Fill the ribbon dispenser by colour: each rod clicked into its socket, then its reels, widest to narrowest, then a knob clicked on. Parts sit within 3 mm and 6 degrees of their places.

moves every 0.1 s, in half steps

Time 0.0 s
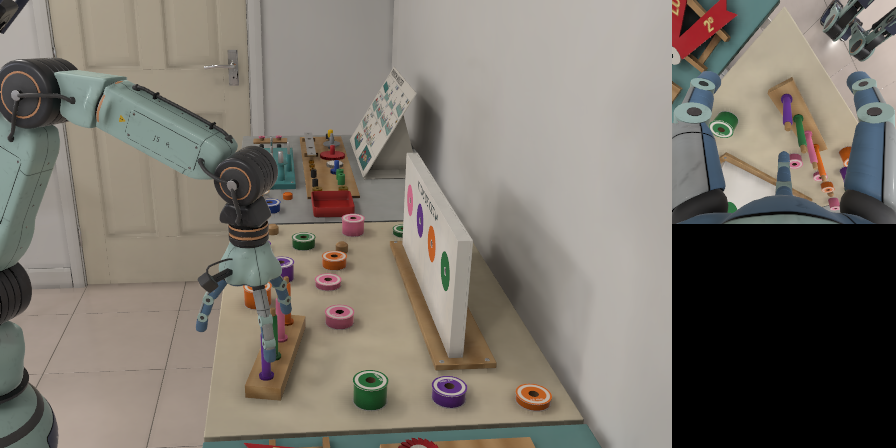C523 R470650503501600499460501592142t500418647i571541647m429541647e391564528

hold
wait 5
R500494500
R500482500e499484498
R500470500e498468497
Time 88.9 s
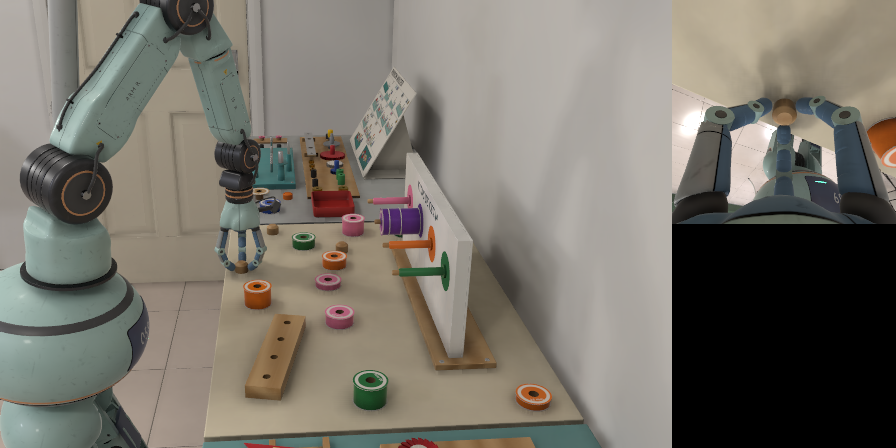C523 R451679623500600500508500400031t500477647i521512647m479512647e431537594

Rt500506500i495497500m505497500
Rt500501500i499500500m501499500
Rt500506497i492496496m508495496
Rt500512494i485491492m515491492
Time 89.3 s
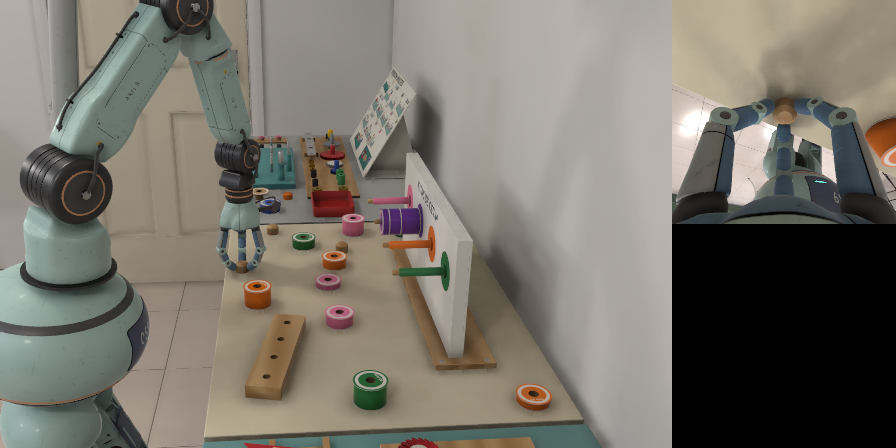C523 R451679623500600500508500400027t500479647i519511647m481510647e431537594

Rt500516492i481489489m520489488
hold
Rt500514494
Rm519491490
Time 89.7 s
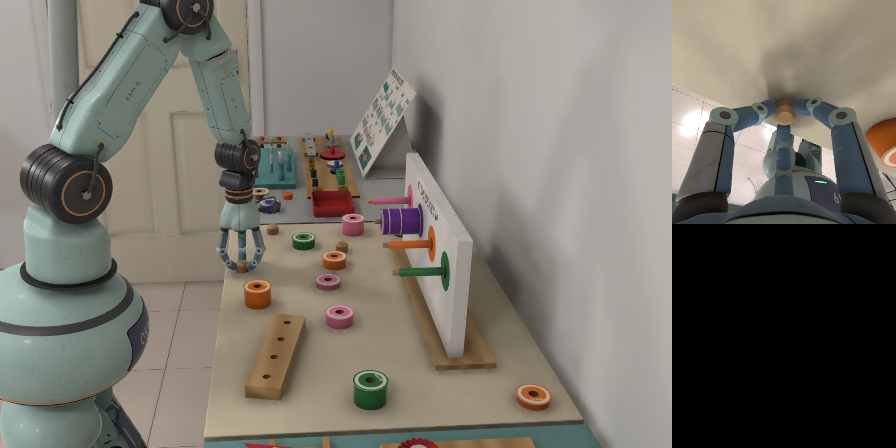C523 R451679623500600500508500400024t500481646i518510646m482509646e431537594

hold
R500498500
R503486501502500499500
R508476502508502497500
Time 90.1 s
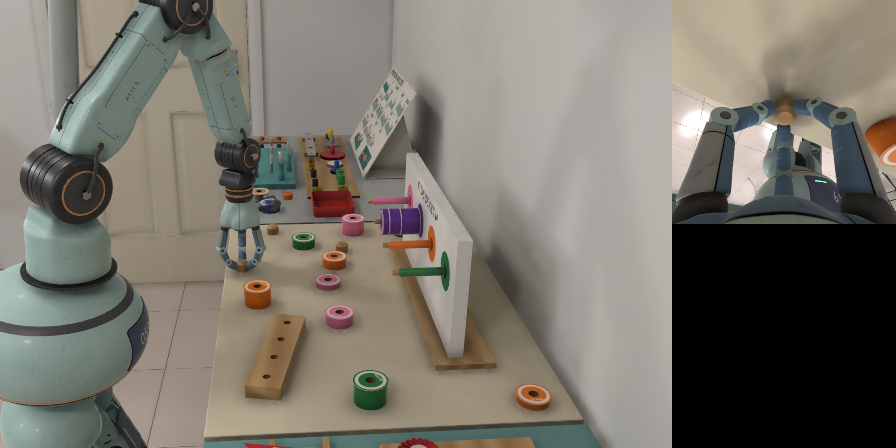C523 R452678623500600501508501400024t500481646i518510646m483510646e430537593

R530476502521506489500
R556478502534510476500
R575480495538514463500
R586476485538516452500
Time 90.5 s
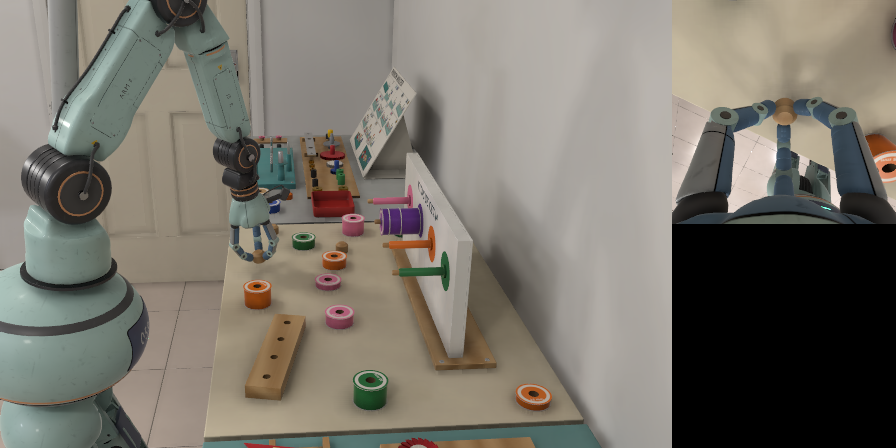C523 R463673624517596522503522402024t500481646i518510646m483510646e430533585

R589472476530516443500
R590468466521518437500
R584468468510516434500
R579468471500514433500
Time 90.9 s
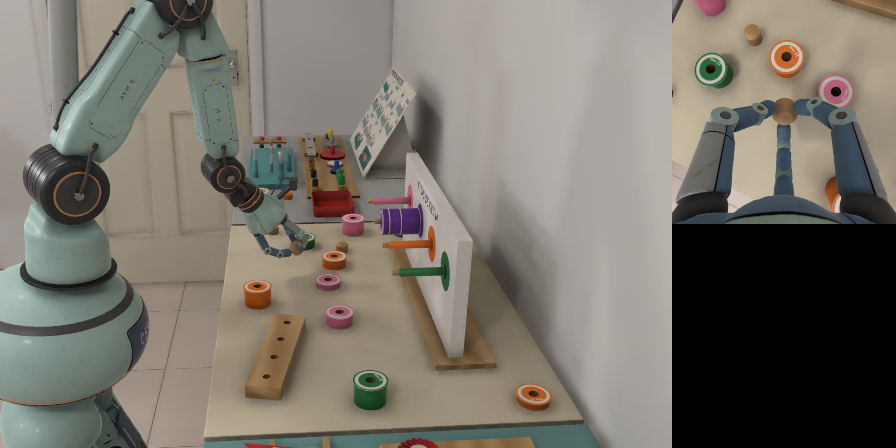C523 R483665619558574533505537407024t500481646i518510646m483510646e434534584

R575466473492514432500
R572464475487512432500
R566464474481510434500
R561464473477512434500
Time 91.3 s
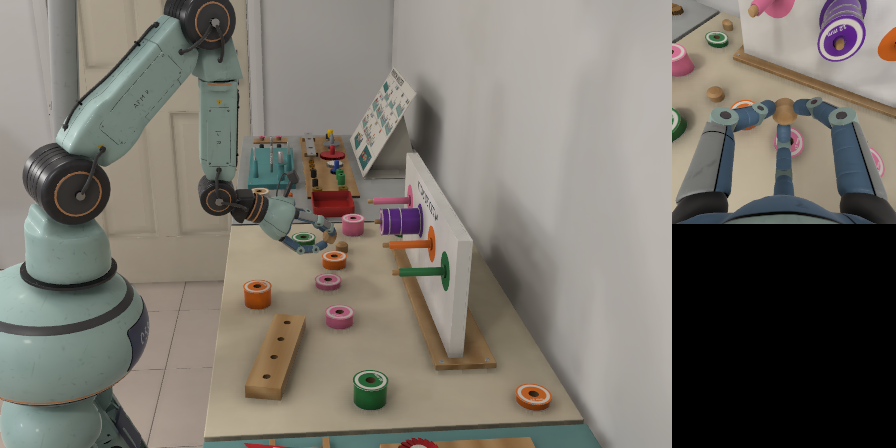C523 R499656612589540522512525404024t500481646i518510646m483510646e443545592

R553462471474512438500
R545464471474512445500
R543474477480510461500
R536484486488506474500
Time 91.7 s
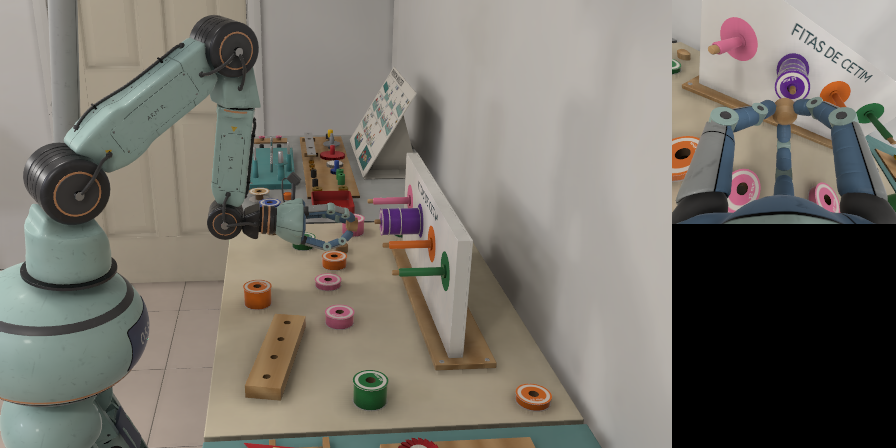C523 R510648606599506510510503401024t500481646i518510646m483510646e451558597

R529492493494504487500
R522498500
R513500501499500498500
hold
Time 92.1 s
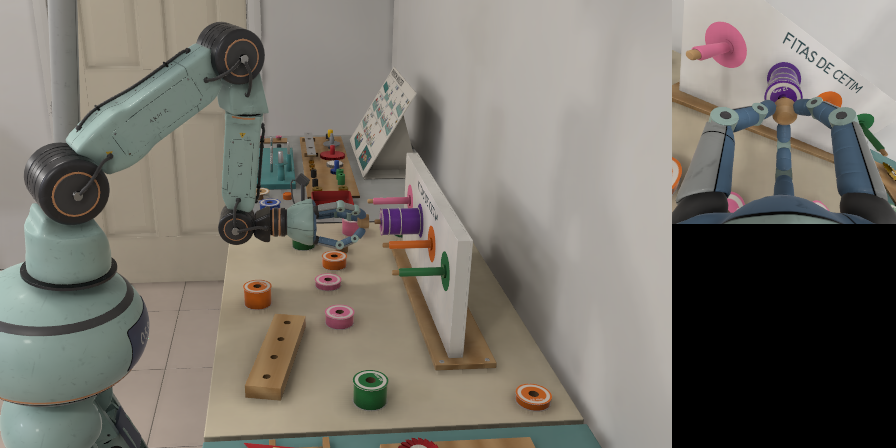C523 R515646605600500508508500400024t500481646i518510646m483510646e454560596

R501502502
Rm519492490
hold
hold
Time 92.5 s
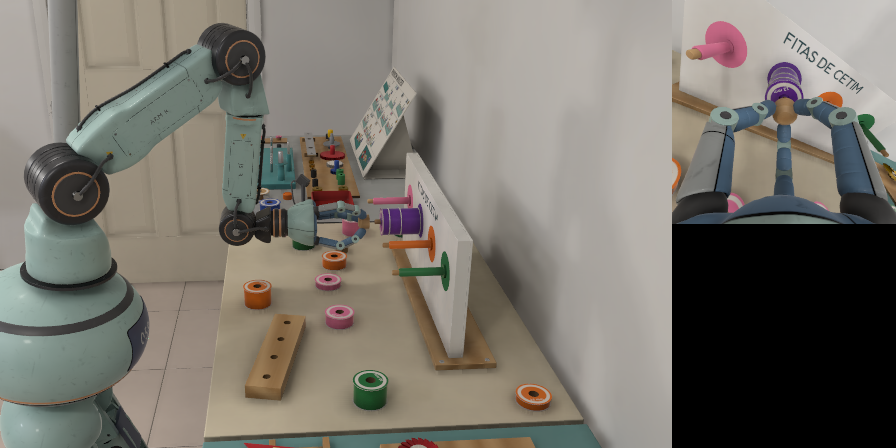C523 R515647605600500508508500400024t500481646i518510646m483510646e454560596

R506500501t500520489i473485482m527487483
R511500502t500525485i468482476m532484477
R516502502i467482476m533483476
R517502501
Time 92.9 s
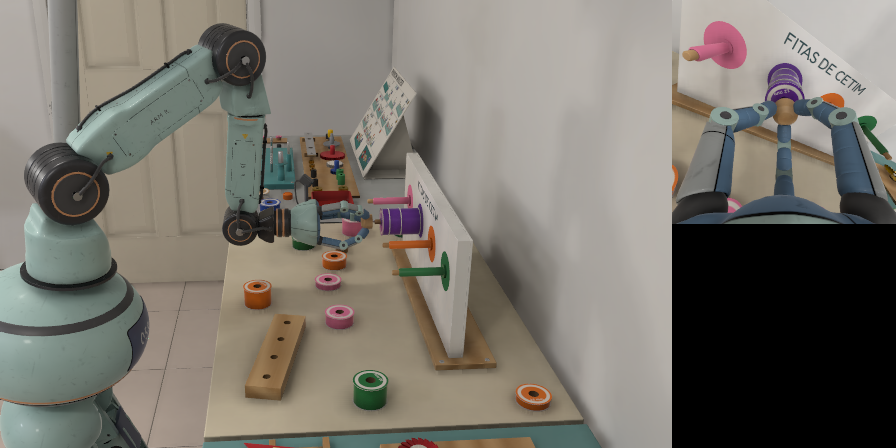C523 R517647606600500508508500400023t500482645i518511646m483510646e454560595

R518500503
R518498503i467481475
R517500501
R514500500
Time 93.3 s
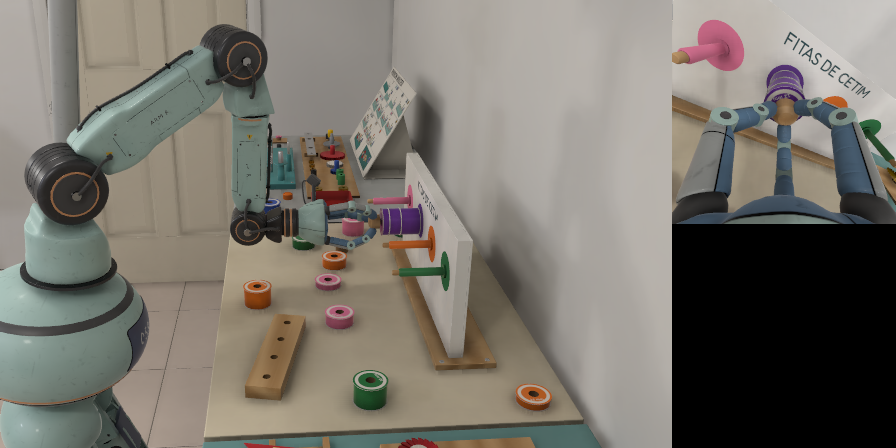C523 R521647606600500508508500400023t500482645i518511646m483510646e455561594

R514500500
R517500501
R516500502t500523487i468481477m533484477
hold
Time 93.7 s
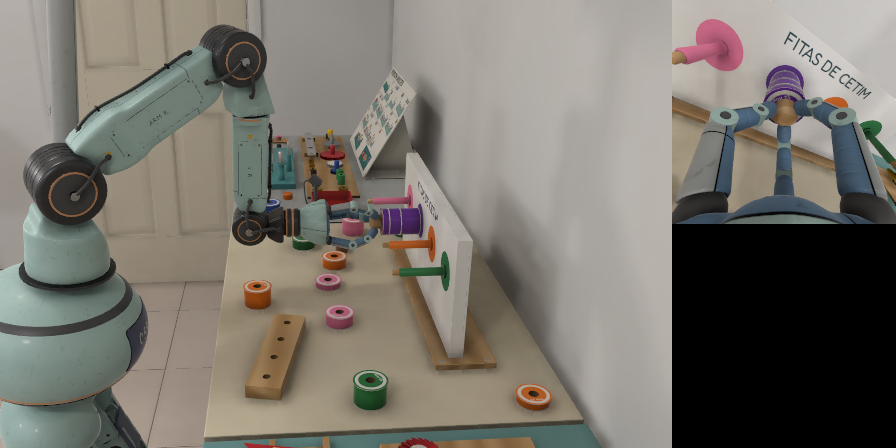C523 R522647606600500508508500400023t500483645i518511645m483510646e455561594

hold
R513500501
R508500502
R503500501
R498500501
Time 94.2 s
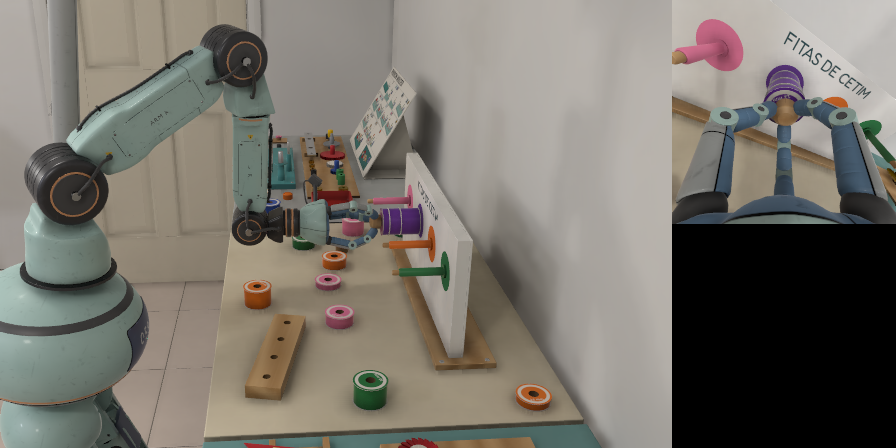C523 R522647606600500508508500400023t500482645i518511646m483510646e455561594

R496500500
R496500500
R496500500i467481476m533484476
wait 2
Rt500512494i482490490m519491490
R497500499t500501500i499500500m501500500
R496500500t500498500i502501500m498501500
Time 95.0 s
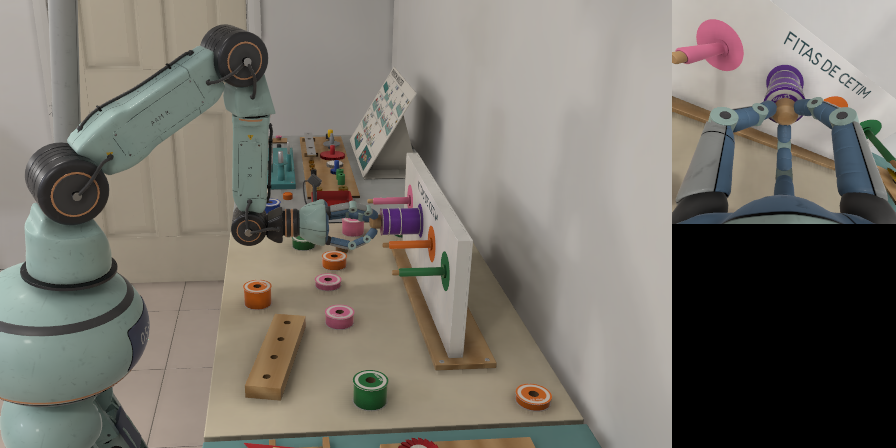C523 R521647606600500508508500400025t500481646i519511646m482511646e455561594

R493500500t500496500i503502500m497502500
R480500499t500489500i508504500m492505500
R467498504501498502500t500477501i520511500m480511500
R466494529505496508500t500479501i517510500m482510500
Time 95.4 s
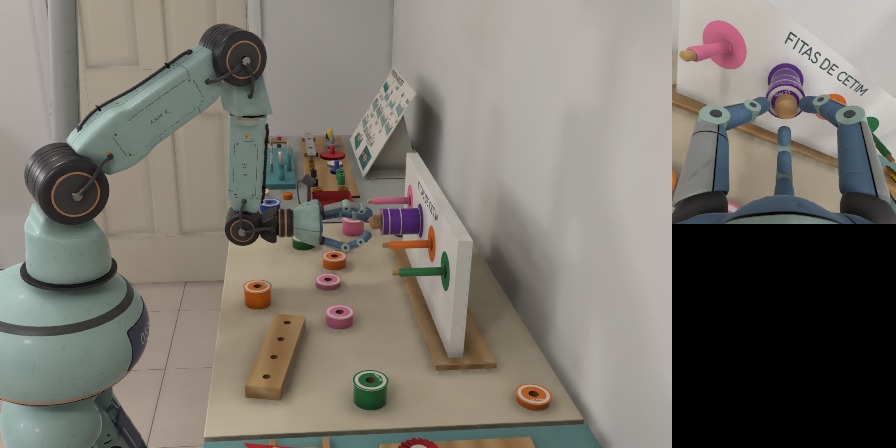C523 R517647606600501509509500400047t500469646i528516647m473516647e454560595

R472492556514496517500i511506500
R477492575528494529500
R483494580542494540500
R488498570549498542500
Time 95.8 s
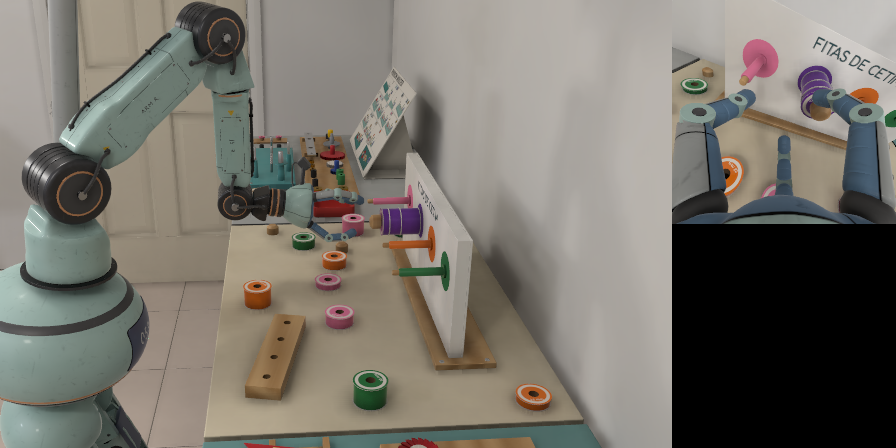C523 R512646621597518515510522403073t500455647i538522647m461523646e443549598

R490504559553502545500
R493510552551504546500
R495512548549506547500
R500516548549508550500
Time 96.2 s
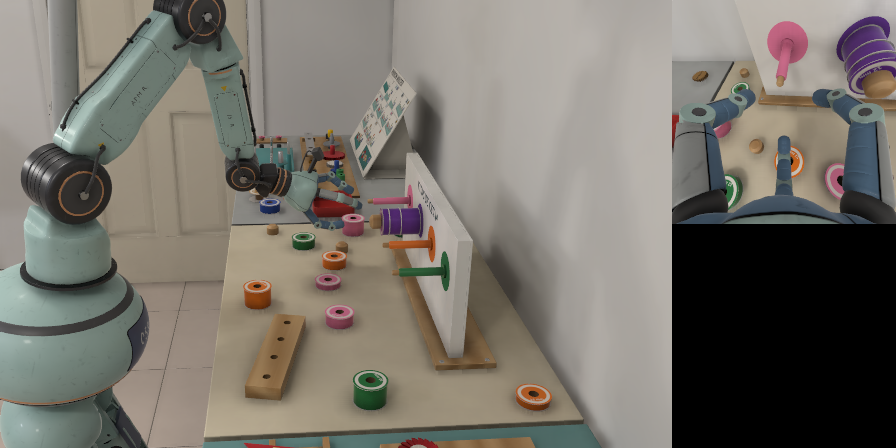C523 R510648633587543524494558419074t500455647i539522647m461523646e436541594

R503518553545510552500
R507520559540508555500
R510522567537506557500
R515520564524502551500
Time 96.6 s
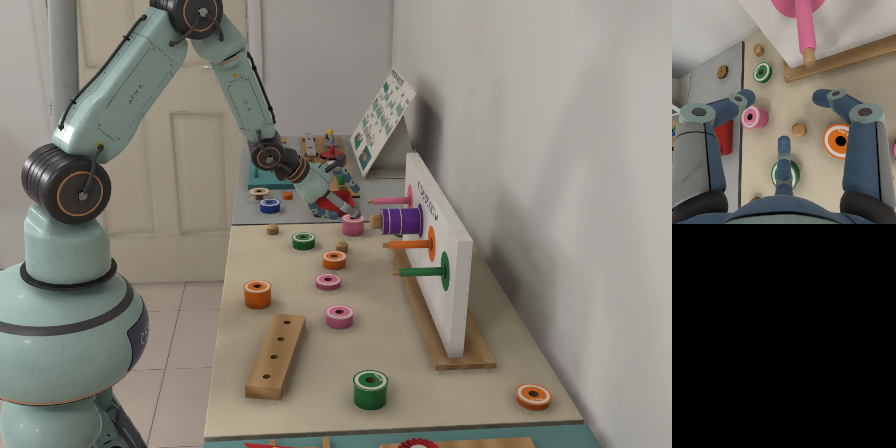C523 R511653647567565536462571441074t500455647i539522647m461523646e436539591

R515518560512496545500
R516516561505492542500
R521520562493482540500
R525520569480470539500
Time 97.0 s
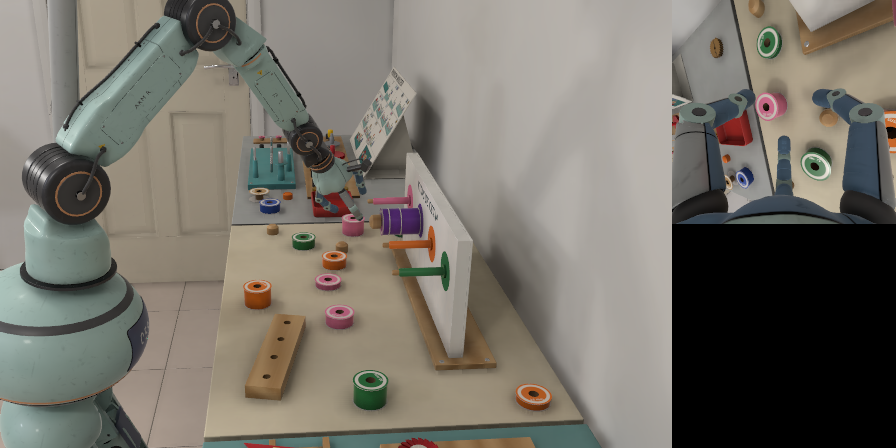C523 R514658660541582541445557439074t500455647i539522647m461523646e442546593

R524516568467458531500
R520514556462450522500
R513508542461446513500
R506504534462444508500
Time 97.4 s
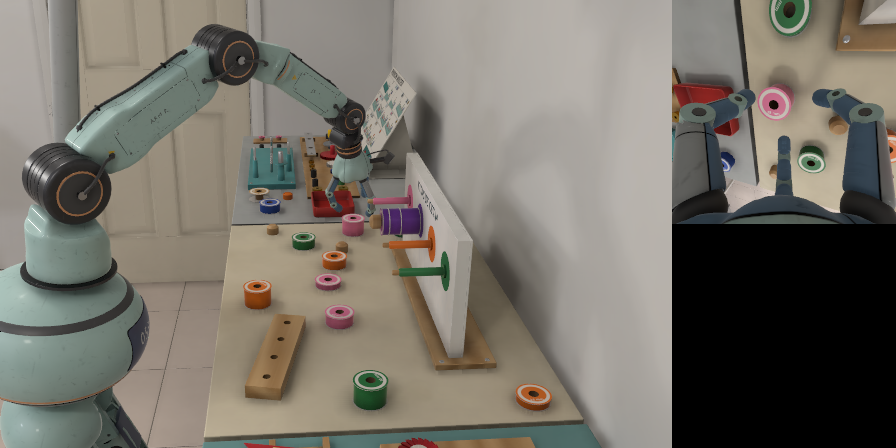C523 R517662672513596524464527411074t500455647i539522647m461523646e451564604

R498502530464444504500
R491502527468448502500
R488506522477456501500
R489514516484468501500
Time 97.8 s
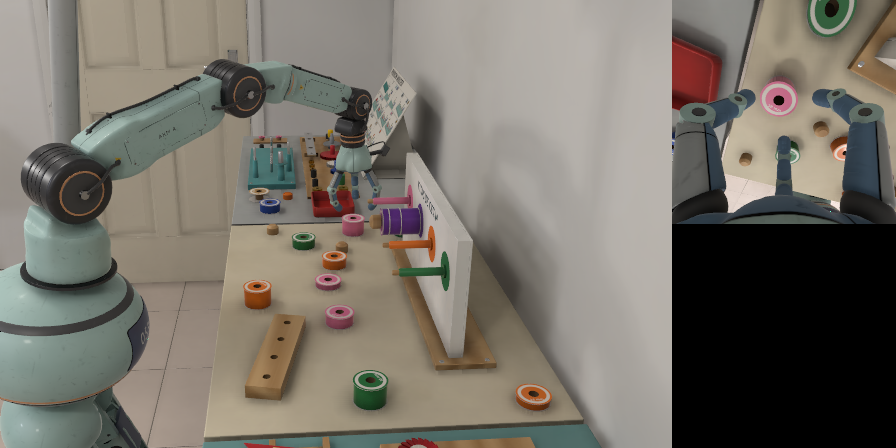C523 R516663677506600504500504400074t500455647i539522647m461523646e452581614

R494520509491484501500
R499520503497496499500
R503514501
hold
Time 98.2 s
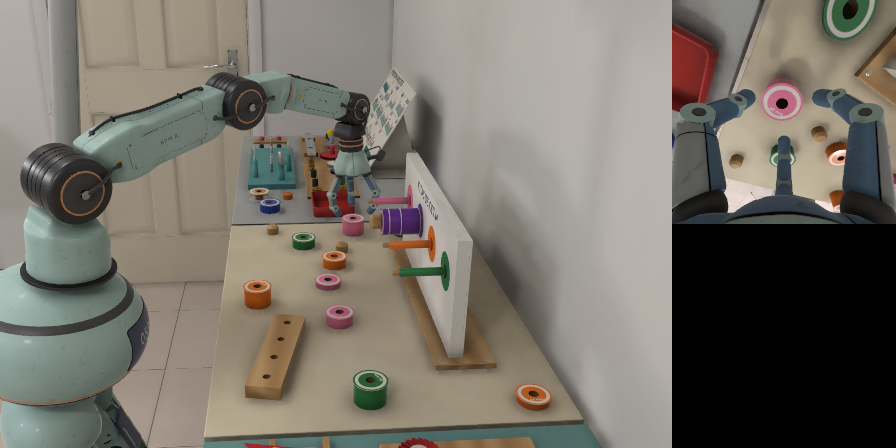C523 R515666678506600500508500400074t500455647i539522647m461523646e452587617

hold
hold
hold
R499512503
R499528506
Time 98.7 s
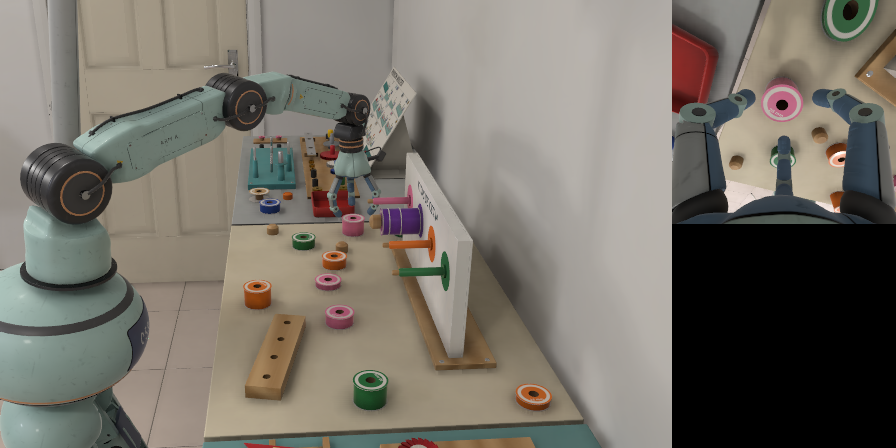C523 R515667678506600501508500400074t500455647i539522647m461523646e452588617

R500540504
R500542500
R500534500
R500524500
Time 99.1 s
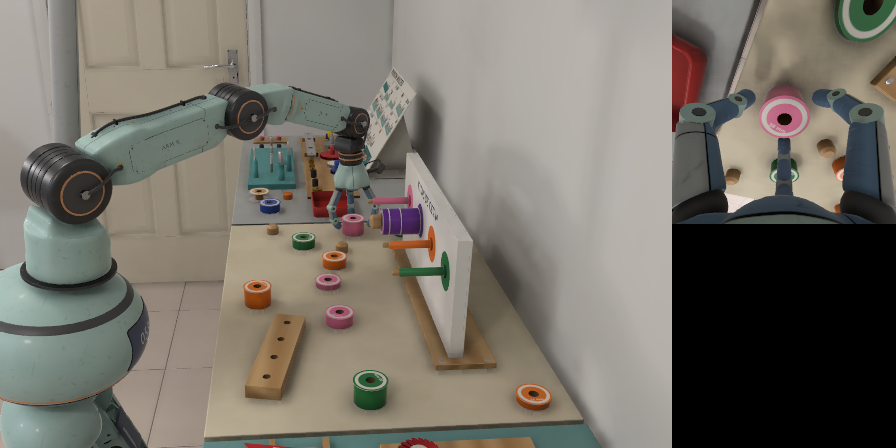C523 R515676678506600500508500400074t500455647i539522647m461523646e452593618

hold
R500502500
hold
hold
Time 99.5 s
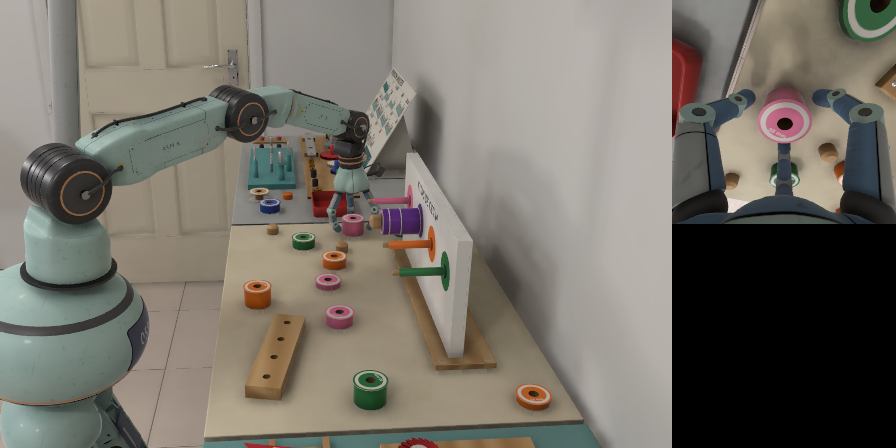C523 R515677678506600501508500400074t500455647i539522647m461523646e452594618

Rt500505500i496498500m504497500
hold
Rt500505500i495497500m504497500
Rt500505500i495497500m504498500
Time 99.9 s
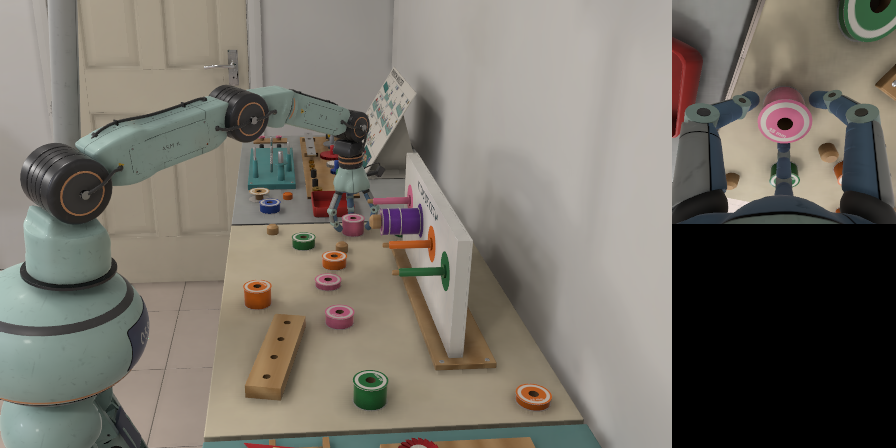C523 R515677679506600501508500400064t500461647i534520647m465520646e452594618

Rt500506500i495497500m504498500
Rt500506500i495497500m504498500
Rt500506500i495497500m504498500
Rt500501500i499500500m504498500
Rt500504499i495497499m504498499
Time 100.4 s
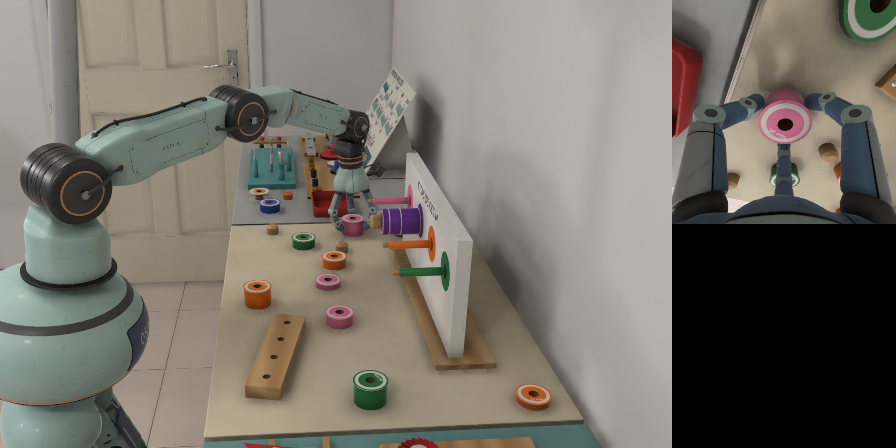C523 R515677679506600501508500400055t500466647i531518647m468518647e452594618

Rt500508497i489493496m510494497
Rt500513496i484490494m515491495
Rt500513496i484490494m515491495
hold
Rm515492495
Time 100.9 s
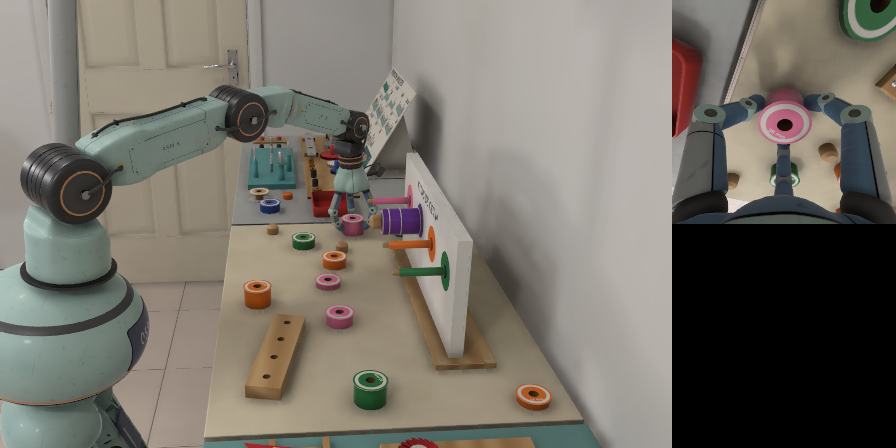C523 R515677679506600501508500400052t500467647i529517646m469517646e452594618

hold
hold
R502486499
R502474499506498498500
R502472496521498496500
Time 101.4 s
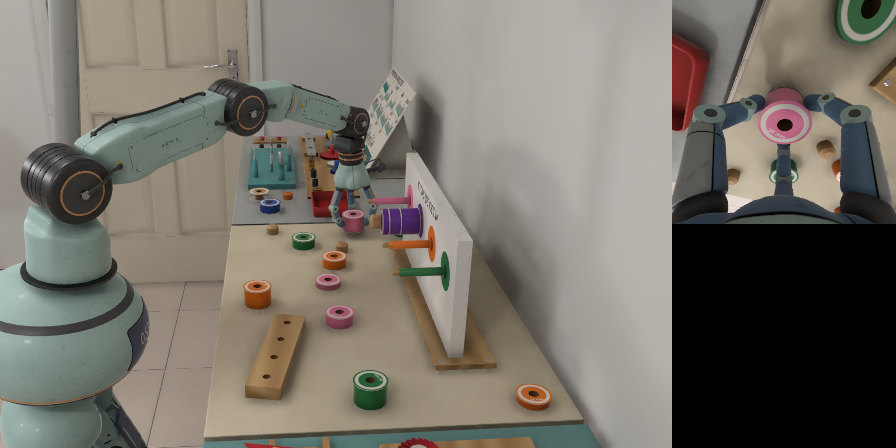C523 R515674679507600504509504400052t500467647i529517646m469517646e452590617

R501474490538498492500
R493476481544502484500
R483480473541506476500
R477480465537510465500
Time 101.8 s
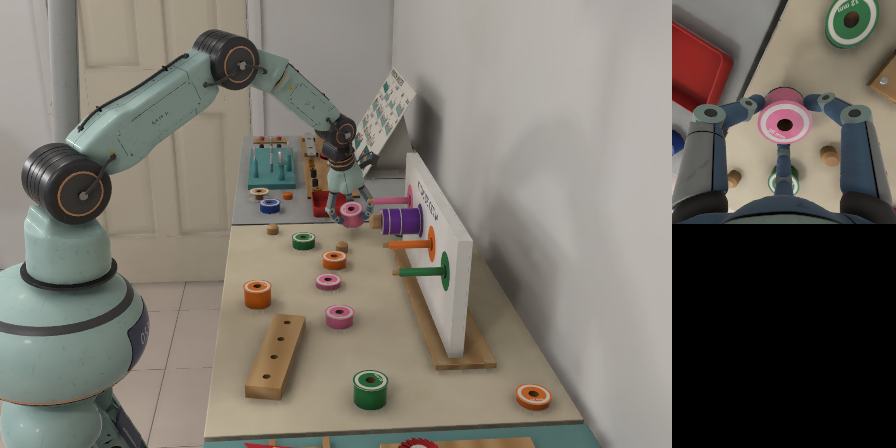C523 R514669675522591534510533406052t500467647i529517646m469517646e450565606

R474480455532514453500
R471478452526516448500
R476478449515516443500
R488480444505518437500
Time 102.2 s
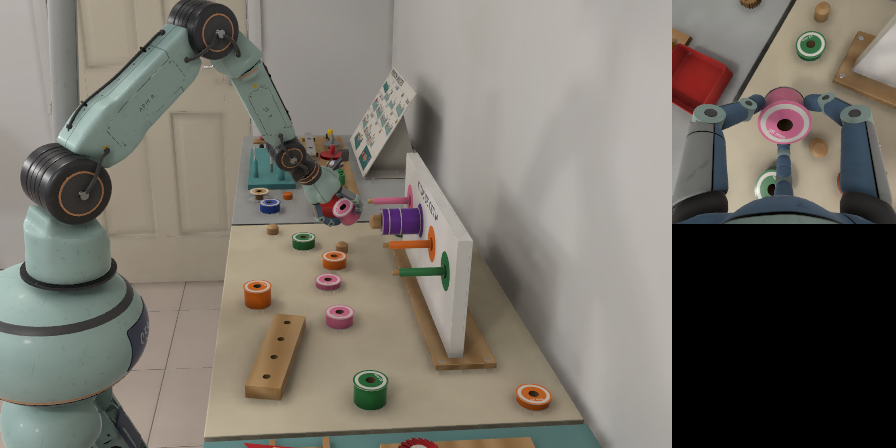C523 R510663665559568543515544411052t500467647i529517646m469517646e441549600

R491478449499518436500
R491476453495518437500
R493476452489518438500
R491474446483518440500
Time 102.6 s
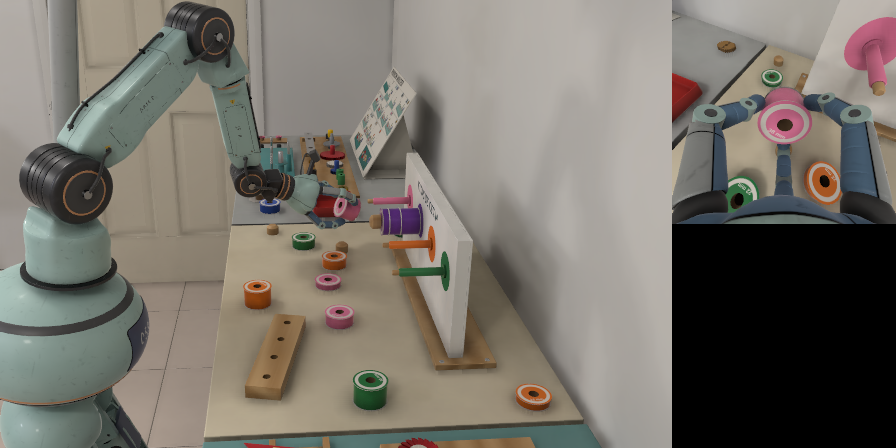C523 R509656653588535531521531407052t500467647i529517646m469517646e438552606

R488472441478520440500
R489472438476522444500
R489474435476524451500
R496478446478520462500
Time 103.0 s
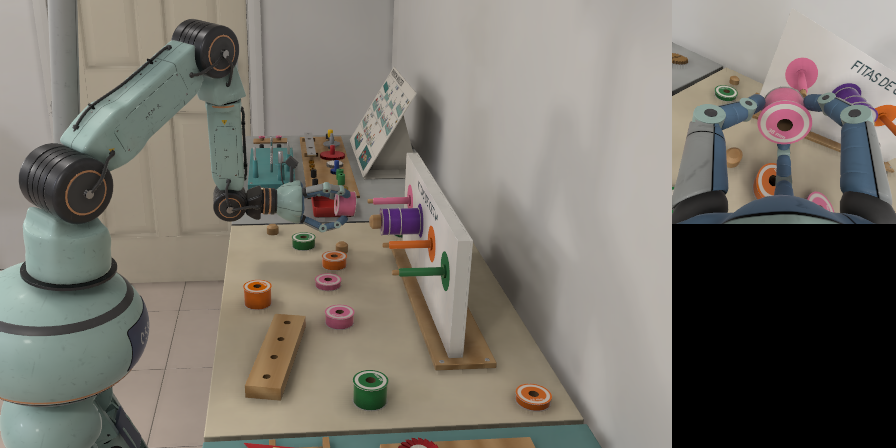C523 R506648638599503513513507401052t500467647i529517646m469517646e439561614

R508484464483514473500
R517492482490508485500
R519498493i486490495m516493495
R516500499501502497500
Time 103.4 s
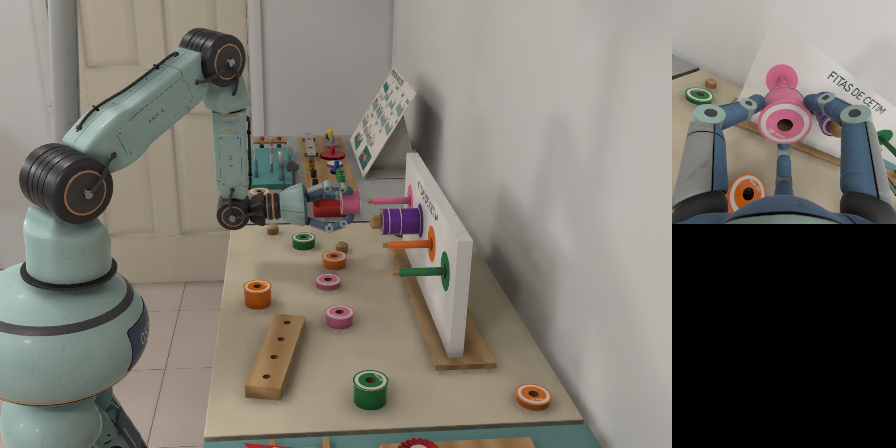C523 R510646634600494508508500400052t500467647i529517646m469518646e442565614

hold
hold
hold
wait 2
R512500504
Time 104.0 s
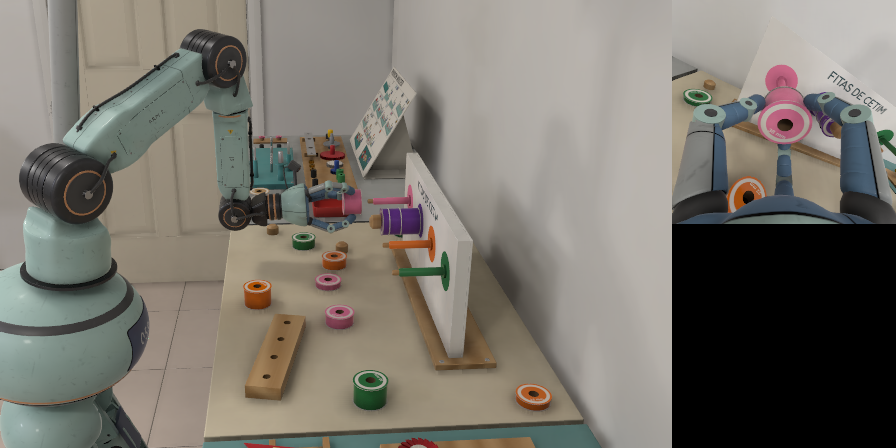C523 R510647635600494508508500400052t500467647i529517646m470518646e442566614

R525500505
R532502506
R535502503
R542500502
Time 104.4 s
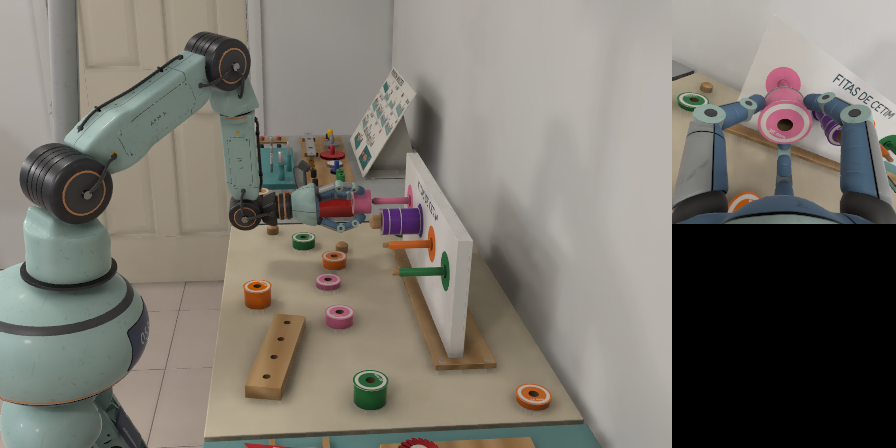C523 R517647636600494507507500400052t500467647i529517646m470518646e445567613

R547498503
R559500503
R567500504m515491495
R563500505
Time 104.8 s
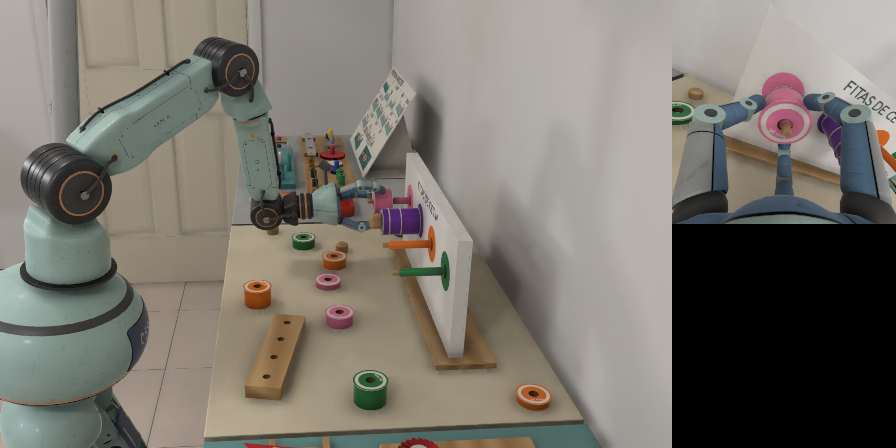C523 R529647637600493507507500400052t500467647i529517646m470518646e450569609

R550500504
R533500503
R520500501
R510500501
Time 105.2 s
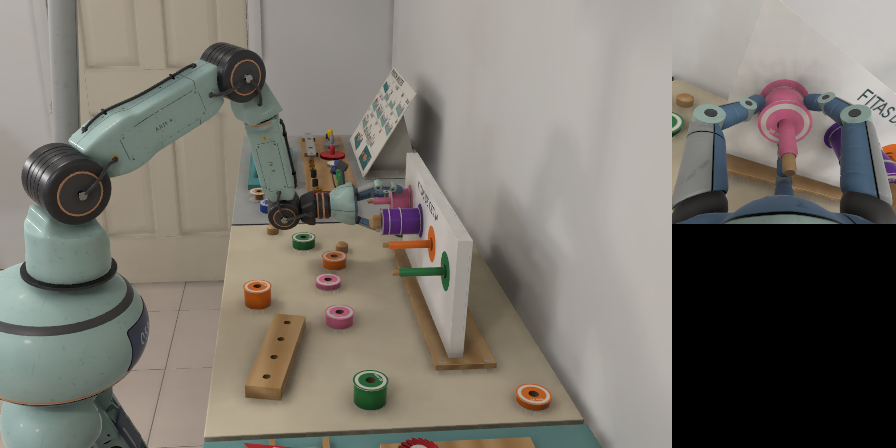C523 R537647637600494507507500400051t500468646i529517646m470518646e453571607

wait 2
R503500501t500506498i492495498m508496498
R501500502t500500501i499500500m500500501
Rt500498500i502501500m498501500
R500500500t500496500i503502500m497502500
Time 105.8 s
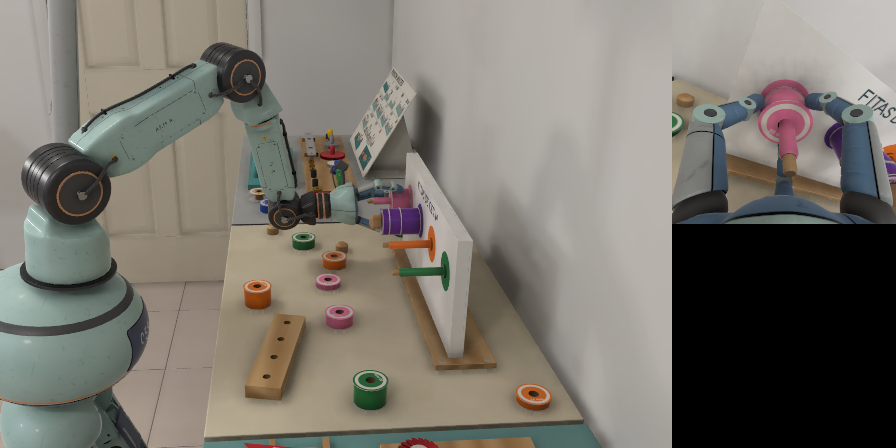C523 R537647637600494508508500400056t500466647i531518647m468519647e453571607

Rt500489500i509505500m491505500
R496500500t500489500
R478500500t500493500i506503500m495502500
R463500498498500501500i502501500m499500500
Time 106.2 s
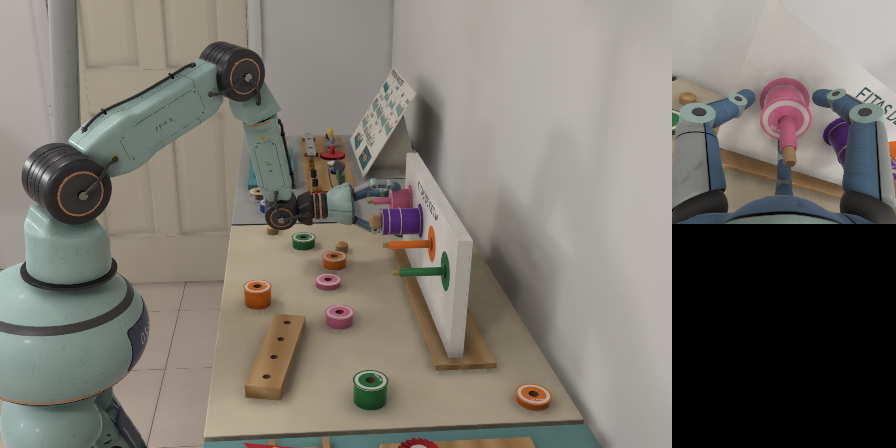C523 R534647637600494508508500400074t500455647i539522647m461523647e452570608

R458502494492500510500
R461508487484502520500
R460516478475500535500
R455526467469498548500
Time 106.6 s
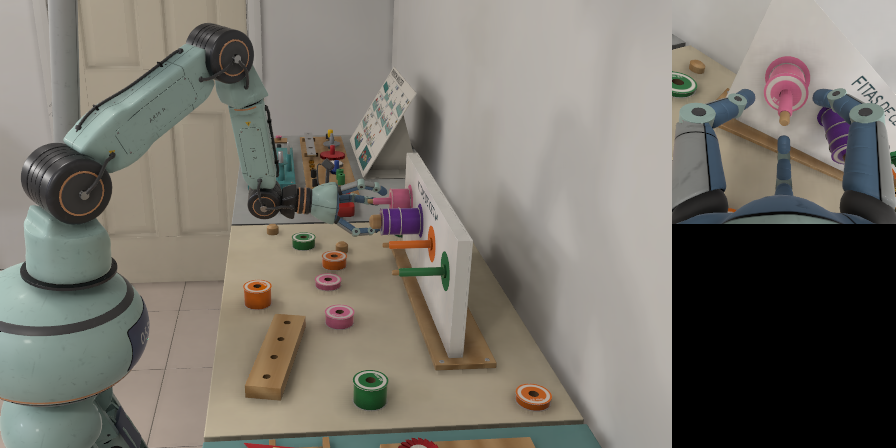C523 R525650634599514507509487401074t500455647i539522647m461522647e447562606

R450534459476494558500
R444540453487492565500
R440538451500492567500
R440536451510496567500
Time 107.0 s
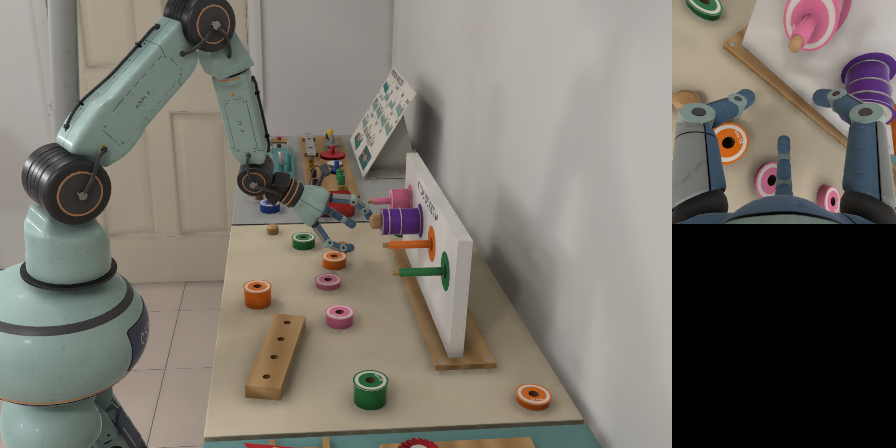C523 R512660623581557511522487403074t500455647i539522647m461522647e441545595

R446532449520502568500
R454526447525508565500
R468516440523512561500
R480508432518516557500
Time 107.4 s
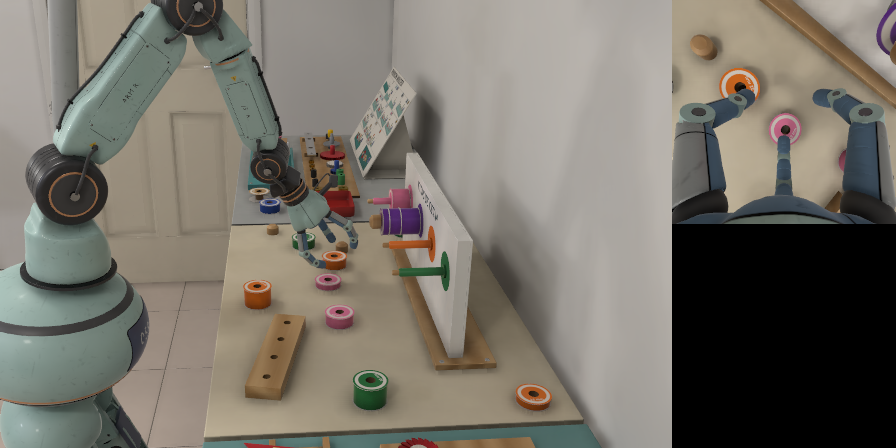C523 R503665611548586518516512402074t500455647i539522647m461522647e438536580

R494502413510514553500
R506498391500508548500
R516494373487496542500
R521488366478482536500
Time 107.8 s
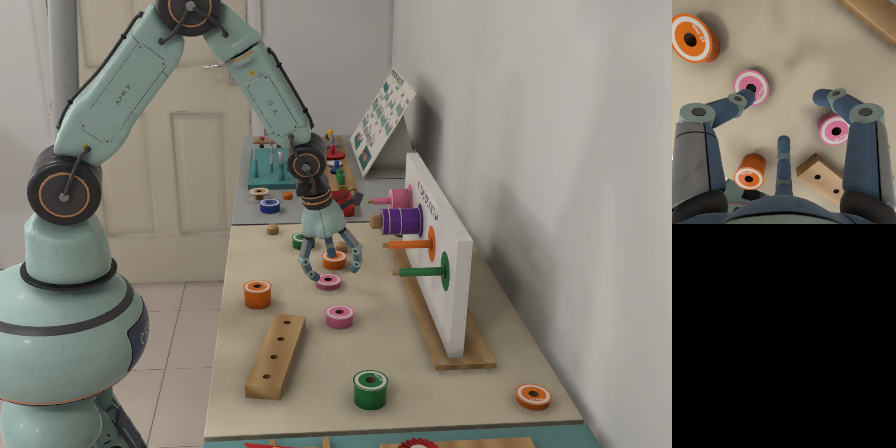C523 R503665587518597514511512401074t500455647i539522647m461522647e441534567

R520486376475468528500
R516488395476458522500
R511496429481460515500
R507510460488470508500
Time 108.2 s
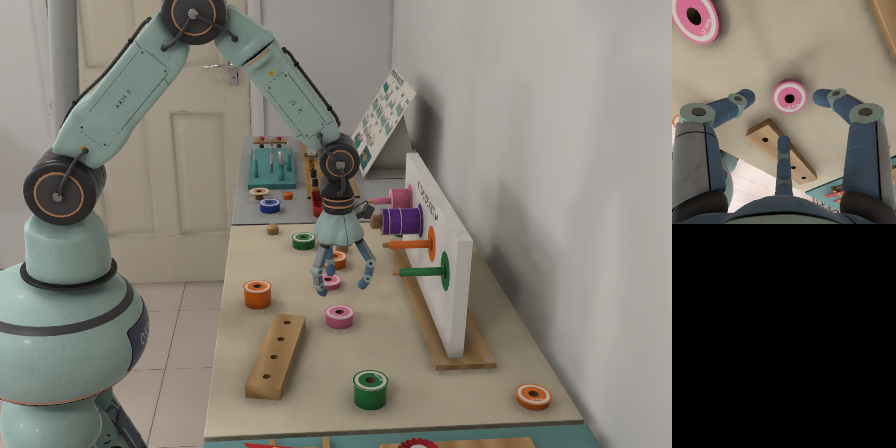C523 R505663567501600502537501407074t500455647i539522647m461522647e445537560

R505520482493482504500
R504520495
R500514500
hold
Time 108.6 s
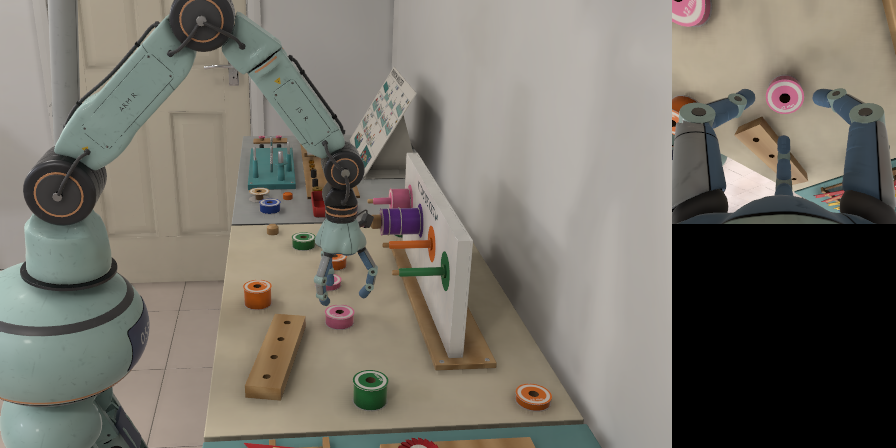C523 R506666566500600500541500409074t500455647i539522647m461522647e448539560

hold
hold
hold
R502518499
R500536500
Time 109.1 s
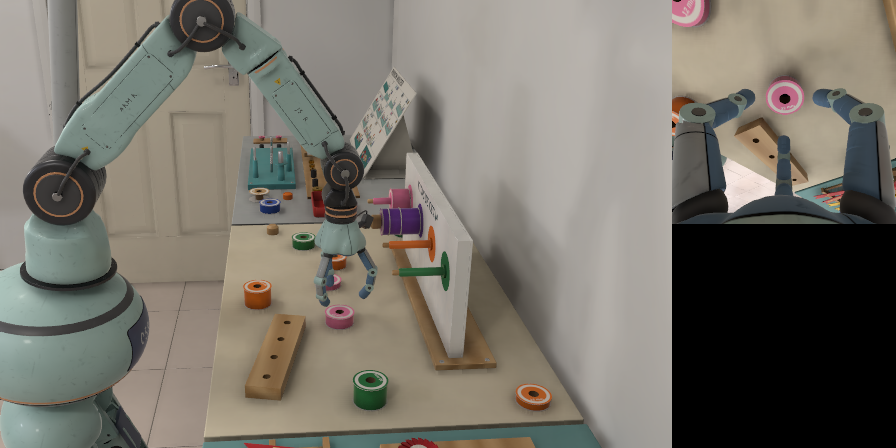C523 R506668566500600500541500409074t500455647i539522647m461522647e449540560

R500550500
R500554500
R500544500
R500528500
